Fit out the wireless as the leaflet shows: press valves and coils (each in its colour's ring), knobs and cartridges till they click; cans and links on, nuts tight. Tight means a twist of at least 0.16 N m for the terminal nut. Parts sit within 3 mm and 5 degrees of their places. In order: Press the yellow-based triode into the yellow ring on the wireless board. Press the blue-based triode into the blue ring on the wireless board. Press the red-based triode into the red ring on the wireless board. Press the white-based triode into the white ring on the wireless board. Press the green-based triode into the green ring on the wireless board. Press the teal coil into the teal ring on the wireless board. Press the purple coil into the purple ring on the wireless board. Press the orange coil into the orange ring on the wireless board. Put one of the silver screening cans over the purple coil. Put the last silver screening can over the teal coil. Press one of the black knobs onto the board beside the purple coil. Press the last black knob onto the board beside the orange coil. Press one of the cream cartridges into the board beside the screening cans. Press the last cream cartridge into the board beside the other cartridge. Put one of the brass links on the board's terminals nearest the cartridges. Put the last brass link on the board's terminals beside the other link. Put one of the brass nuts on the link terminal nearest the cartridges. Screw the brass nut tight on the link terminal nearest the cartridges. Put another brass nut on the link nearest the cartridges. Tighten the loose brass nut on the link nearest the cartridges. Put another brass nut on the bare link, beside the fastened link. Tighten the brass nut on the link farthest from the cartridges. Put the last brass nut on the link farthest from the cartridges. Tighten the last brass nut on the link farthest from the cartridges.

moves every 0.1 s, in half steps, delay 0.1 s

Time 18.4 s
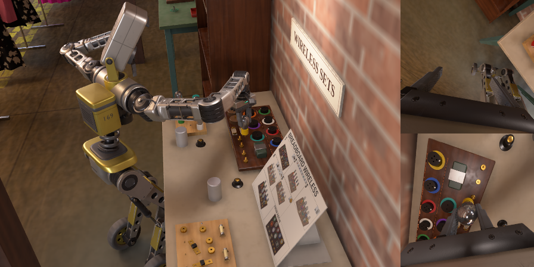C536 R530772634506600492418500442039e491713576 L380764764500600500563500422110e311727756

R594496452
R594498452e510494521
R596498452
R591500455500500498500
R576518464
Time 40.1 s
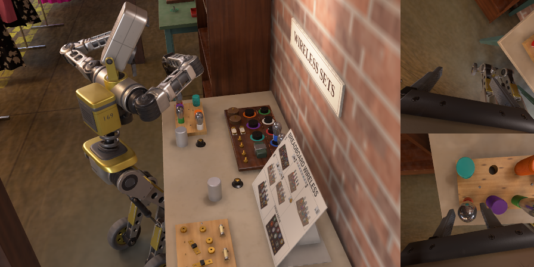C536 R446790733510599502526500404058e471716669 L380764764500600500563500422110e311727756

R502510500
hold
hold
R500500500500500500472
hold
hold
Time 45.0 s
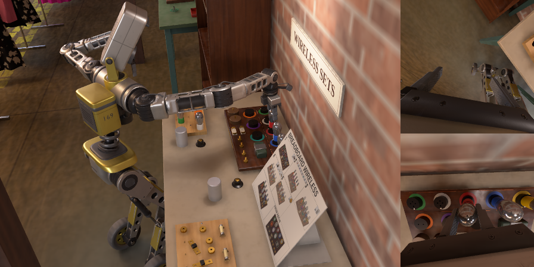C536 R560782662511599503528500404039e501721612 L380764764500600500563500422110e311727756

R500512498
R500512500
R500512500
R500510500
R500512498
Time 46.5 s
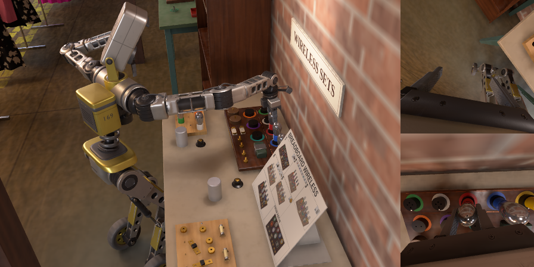C536 R560785662510599504528501404039e501722612 L380764763500600500563500422110e311727756

hold
hold
R500500500
R500496500
R500494500
hold
hold
R500498500500500500500
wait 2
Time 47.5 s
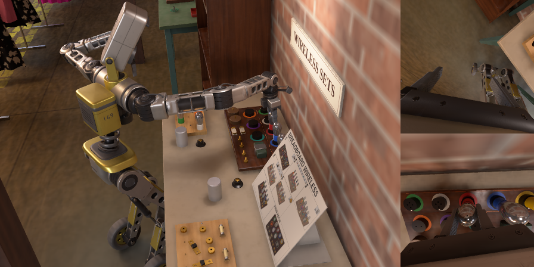C536 R560785662510599504528501404039e501722611 L380764764500600500563500422110e311727756

hold
R500500500
hold
hold
hold
R500500500500500500513
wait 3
R500496500
R500482500
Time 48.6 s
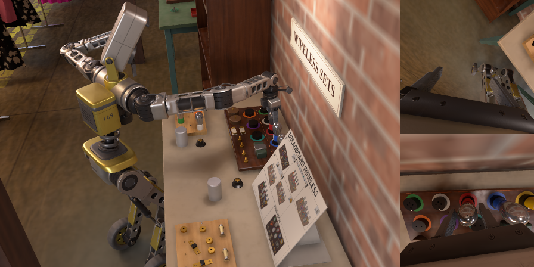C536 R560785662510599504528501404052e501722611 L380764764500600500563500422110e311727756

R496462500498500500506
R484438502
R467428507500500498500
R436448511
R412476515500500496500
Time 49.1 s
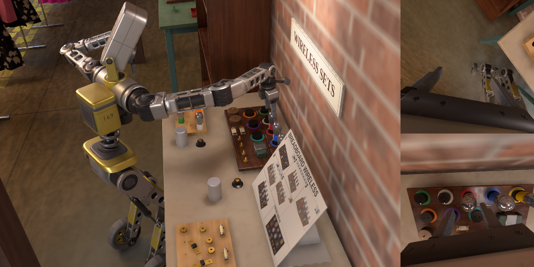C536 R552770663512599504528500404058e500715605 L380764764500600500563500422110e311727756

R404496516500502496500
R402506518502502496500
R400510517502500496500
R400510517500500496500e494488481
R400510517500500498500
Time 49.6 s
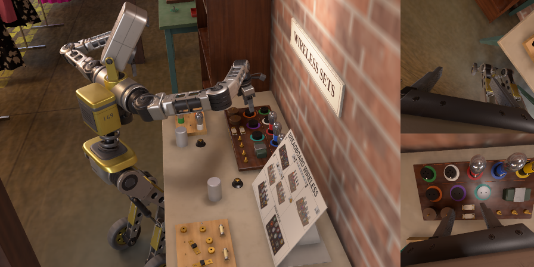C536 R527771667517598505527500404058e498712595 L380764764500600500563500422110e311727756

R400510517502500498500
R400510517502502496500
R400508517500502496500
R400508517500500498500
R399508519500500498500
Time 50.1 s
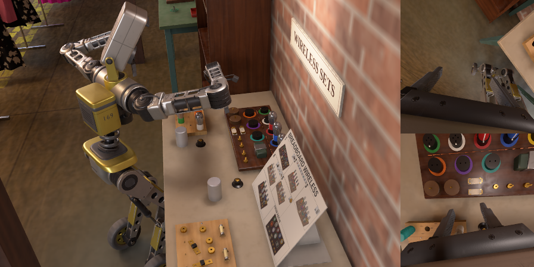C536 R499773672521598505526500404058e498710599 L380764764500600500563500422110e311727756

R400510517500500496500e502484553
R404508516500500496500e500480558
R416506515502500496500e496482560
R430506513
R451506509500500500500
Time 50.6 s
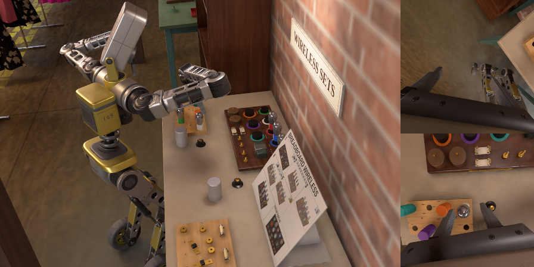C536 R472775677525597507526500404058e498706615 L380764764500600500563500422110e311727756

R469504505
R488502503500500500500
R498500500
hold
hold
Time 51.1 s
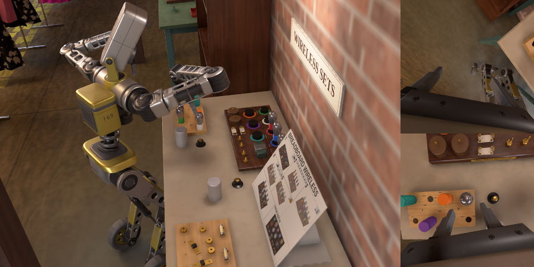C536 R468776677525597506526499404058e497705618 L380764764500600500563500422110e311727756

hold
R506508503
R512518503
R517534506
R521548506
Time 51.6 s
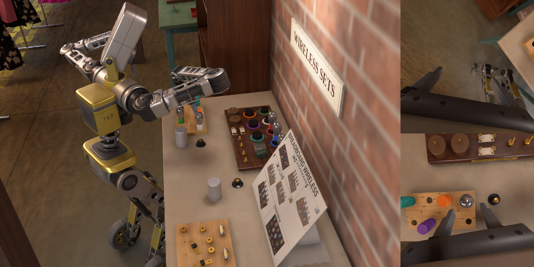C536 R471780678525597506526499404058e498708619 L380764764500600500563500422110e311727756

R518552504
R514546503
R510532503502500500500
R506520501
hold
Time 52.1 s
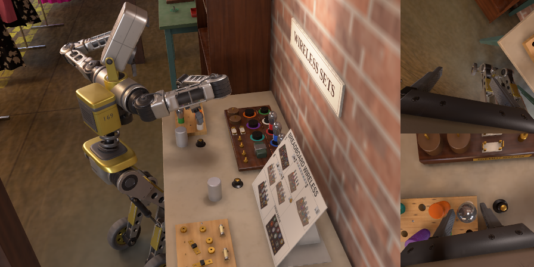C536 R474791679525597507526500404058e499714619 L380764764500600500563500422110e311727756

R500502500
R500500502500500500472
hold
hold
hold
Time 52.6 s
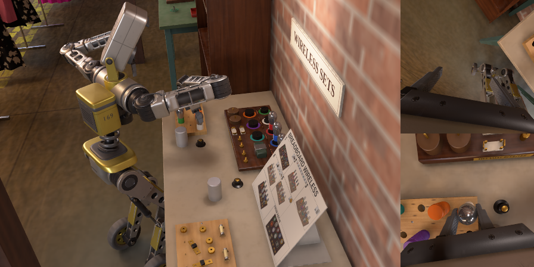C536 R474791679525597507526500404039e499715619 L380764764500600500563500422110e311727756

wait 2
R500482500
R502462498
R518438500e495464475
R540426502e494460463
R570438505
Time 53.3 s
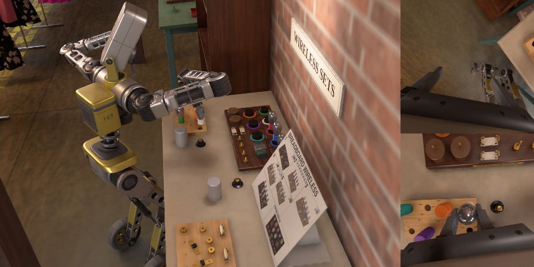C536 R478778679525597507526500404039e498708614 L380764764500600500563500422110e311727756

R594462506
R606480505
R610492506500502500500
R610498508
R610498508
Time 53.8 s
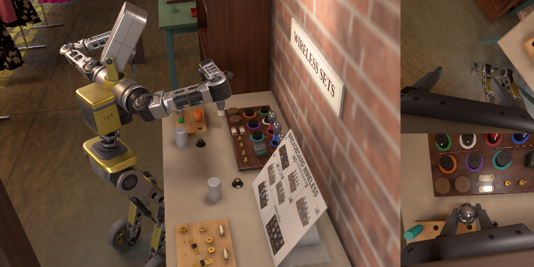C536 R507773681524597506525500403039e499710606 L380764764500600500563500422110e310727756

R608498507e501504506
R608496507
R608496507
R610498508
R610498508
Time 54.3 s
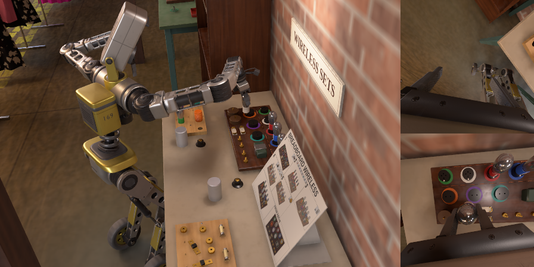C536 R537772683524597507525500403039e500713611 L380764764500600500563500422110e310727756

R606502507
R588518507
R566534507
R536536506
R512530503
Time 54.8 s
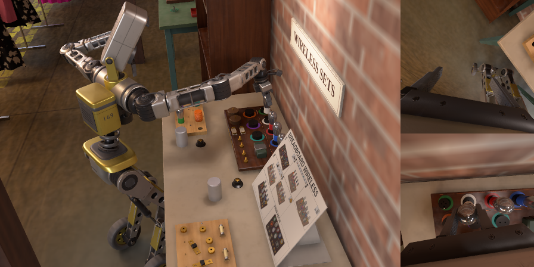C536 R558777684524597507525500403039e499719624 L380764764500600500563500422110e310727756

R502516502
R498506502
R498502502
hold
hold
hold
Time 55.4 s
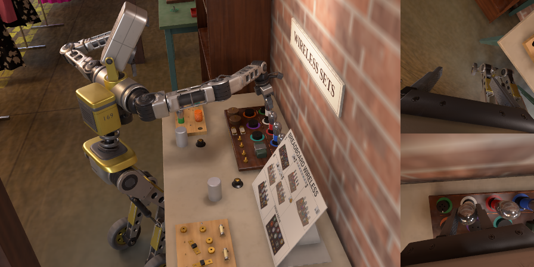C536 R558780684525597507525500403039e499720624 L380764764500600500563500422110e310727756

R500502502500502500500
R500504502
R500506502498502500500
R500508500
R500510500
R500512500
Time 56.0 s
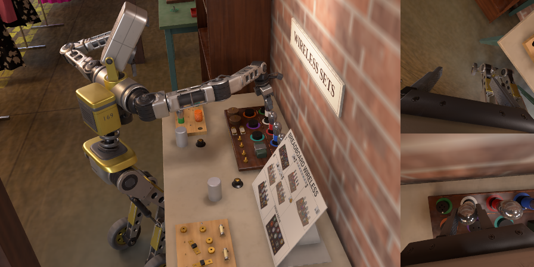C536 R558781684525597505524499403039e499721626 L380764764500600500563500422110e310727756

R500512500
R500510500
R500510500
R500512500
R500512500
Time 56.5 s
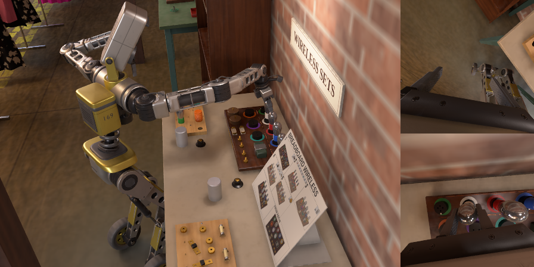C536 R558784684525597505524499403039e499723626 L380764764500600500563500422110e311727756

R500514500
R500518500500500500500
R500524500
R500528500
R500534500
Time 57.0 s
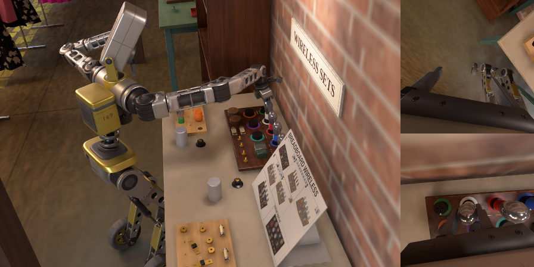C536 R558785684526596506524499403039e499723626 L379764763500600500563500422110e310727756

R500538500
R500542500
R502504502500500502500
hold
hold
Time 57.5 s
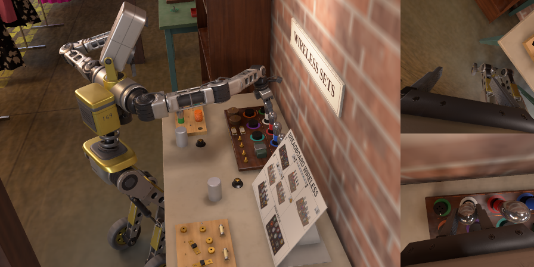C536 R558785684526596506524500403039e500723625 L380764763500600500563500422110e311727756

hold
R502504502
hold
R500502502
R500498502
R500496502
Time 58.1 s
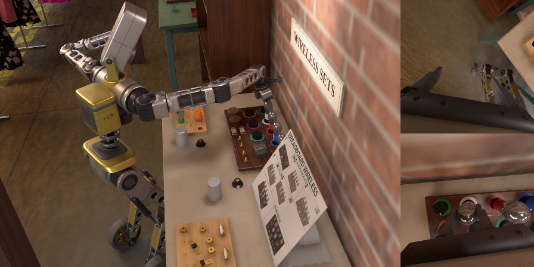C536 R558785684526596506524500403039e500723625 L380764764500600500563500422110e311727756

R500494502
hold
hold
R500500500
hold
hold
hold
R500500500500500500513
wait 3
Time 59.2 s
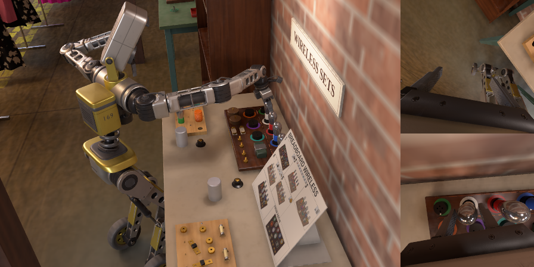C536 R558785684526596506524500403052e500723625 L380764764500600500563500422110e310727756

R500494500
R500478500
R494456501500500502506
R479434504
R457428506500504498500
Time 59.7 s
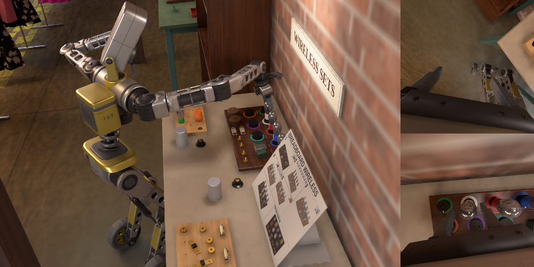C536 R556775685525597506524500403058e499718624 L380764764500600500563500422110e310727756

R427452508501508492500
R406482510501512490500
R398500513501512490500
R396506515501512490500
R396508513501514492500
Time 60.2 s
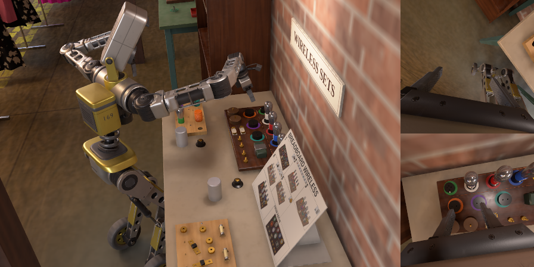C536 R531769688535594504514500401058e499711615 L380764764500600500563500422110e311727756

R396508513501514492500
R396506515501512490500e493482527
R396506513501512490500e490478537
R396506513501514490500
R396508513499514492500
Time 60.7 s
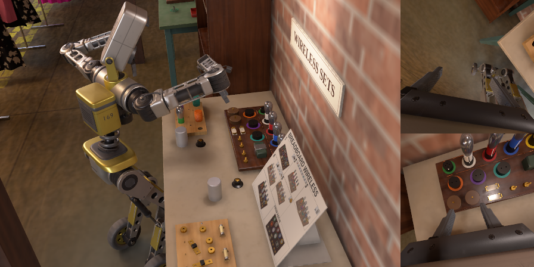C536 R500771692545589500500500400058e497706623 L380764764500600500563500422110e311727756

R396506513499512492500
R396506513499512490500
R396506513499514490500
R394508511499514490500
R396508511499512490500
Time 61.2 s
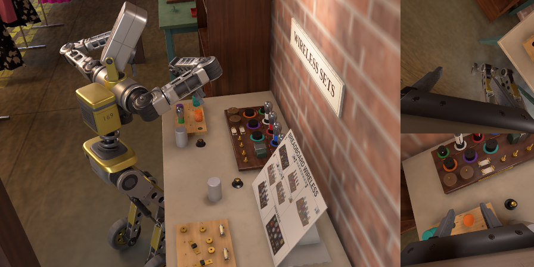C536 R473773695552585494489499401058e488704645 L380764764500600500563500422110e311727756

R396506513499512492500e430480587
R396504513499514492500e416474586
R398504511499514490500
R408506510499510492500
R425506508499508494500
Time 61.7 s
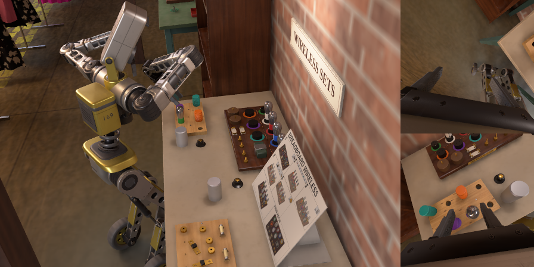C536 R445774698559580486478500403058e468702668 L380764764500600500563500422110e311727756

R449504505498506496500
R470502503500504498500
hold
R498500502500500500500
hold
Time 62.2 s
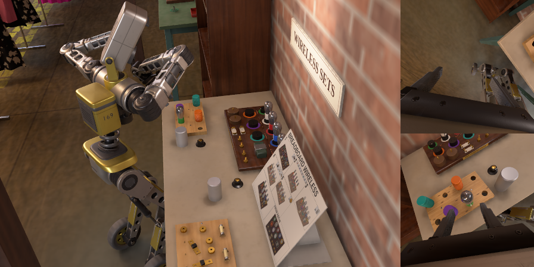C536 R438775699560578484474500403058e461704673 L380764764500600500563500422110e310727756

hold
hold
R513508495
R525518493
R537534490
R546546487
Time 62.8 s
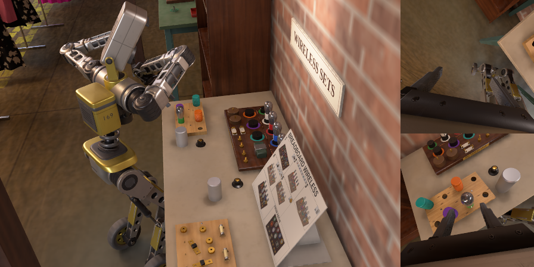C536 R443779698560578484474500403058e464705671 L380764764500600500563500422110e310727756

R544550487
R539548490
R529536493
R517522496
R506510497
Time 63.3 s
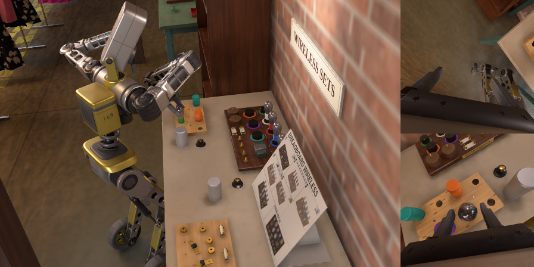C536 R452790695560578484474500403058e470710669 L380764764500600500563500422110e310727756

hold
hold
R500498500500500500472
hold
hold
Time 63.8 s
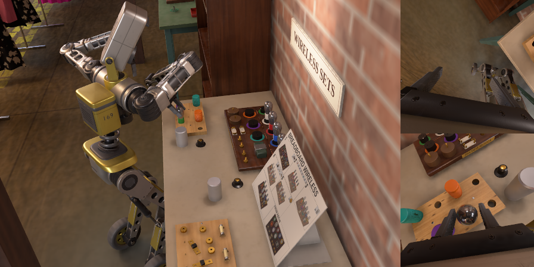C536 R452790695560578484474500403039e470710669 L380764764500600500563500422110e310727756

hold
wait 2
R500484500
R502462502
R512436503
R528416503e514442463
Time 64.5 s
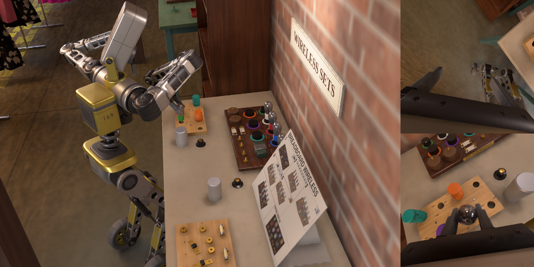C536 R453782695560578484474500403039e471705666 L380764764500600500563500422110e310727756

R556420506e511428453
R580436508e518442448 L500500500
R595458512
R603474513
R605486513500500498500
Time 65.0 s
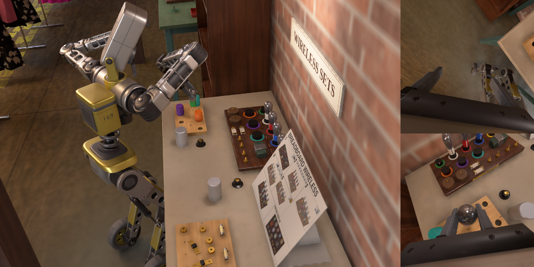C536 R478766698560578484474500403038e478693652 L380764764500600500563500422110e310727756

R607494513
R607496513
R607496513e529522473
R607498513
R607498513
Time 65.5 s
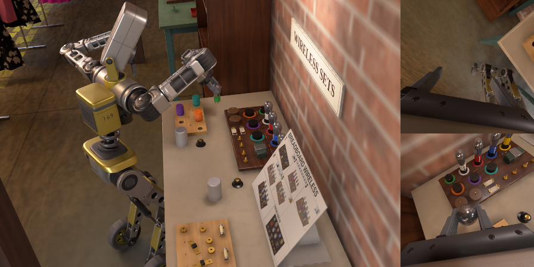C536 R505765701560578484474500403038e486698644 L380764764500600500563500422110e310727756

R607496515
R607496515
R607498513
R605500513
R603510515502502498500
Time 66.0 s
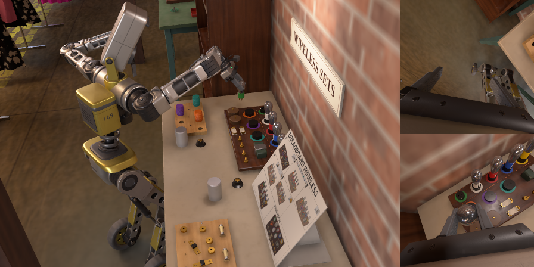C536 R535765705560578483474500403038e489705645 L380764764500600500563500422110e310727756

R597524516
R573546514
R545560509
R519552506
R504536504500498500500
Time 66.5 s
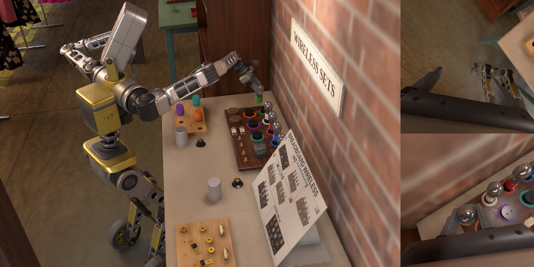C536 R553776707561578483473500404038e487719653 L380764764500600500563500422110e310727756

R498518504
hold
hold
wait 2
R512502497
R525506493
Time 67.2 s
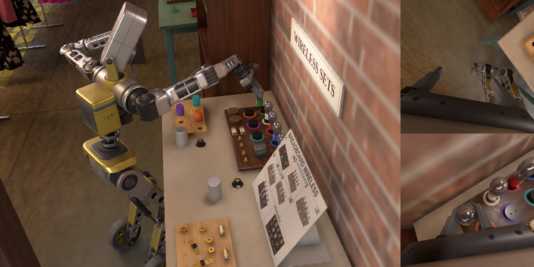C536 R553778708561578484474500404039e487721654 L380764764500600500563500422110e311727756

R527508493
R523506494
hold
hold
R500498500
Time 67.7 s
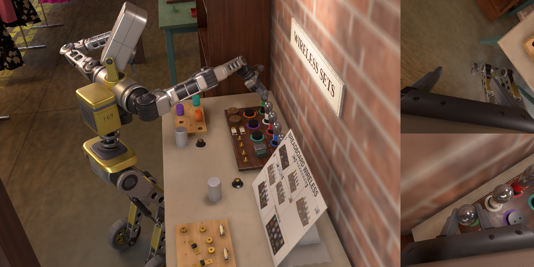C536 R558780706561578484474500404039e486724655 L380764764500600500563500422110e311727756

hold
R502500498
R502502498
R502506498
R500510500
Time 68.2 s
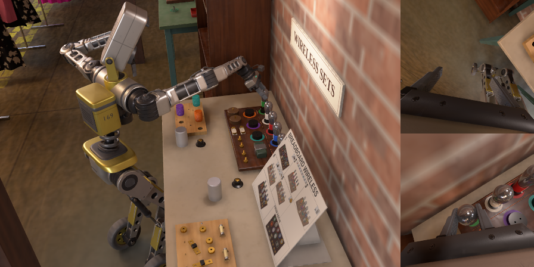C536 R558781706561578484473500404039e486725655 L380764764500600500563500422110e311727756

R500512500
R500512500
R500510500
R500510500
R500510500
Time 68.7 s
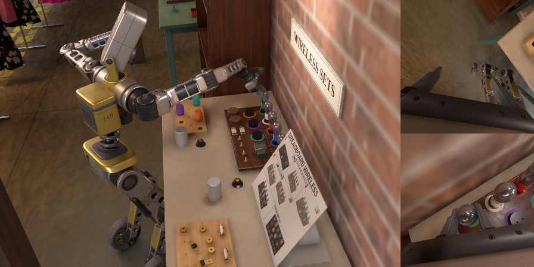C536 R558784706561578484474500404039e486727656 L380764764500600500563500422110e311727756

R500512500
R500512500
R500518500
R500522500
R500526500
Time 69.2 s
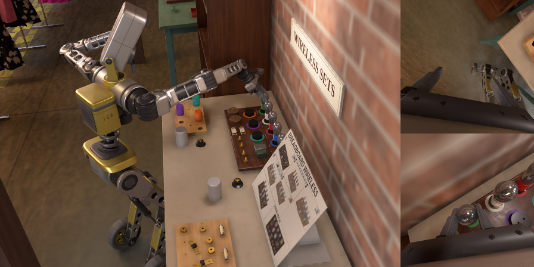C536 R558784706561577483473501404039e486727656 L380764763500600500563500422110e310727756

R500532500
R500536500
R500540500
R504506502500500500500
R502506502500500502500
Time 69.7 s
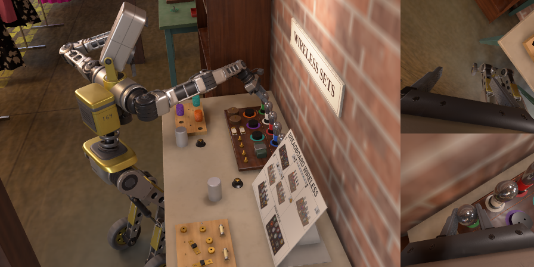C536 R558784706562576483473501404039e486728656 L380764763500600500563500422110e310727756

hold
hold
hold
hold
R500500502502500504500
R500496502
